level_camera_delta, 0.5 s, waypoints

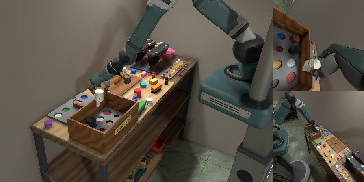R -148 602 1024, -11 93 34, -97 -3 -25, 23, tips 15 20 124, 15 70 126, 7 45 63. Base. Camera 774, 2 50 87, 100 -4 0

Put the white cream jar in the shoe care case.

R502580480499498500486t501518496i502484496m500500500
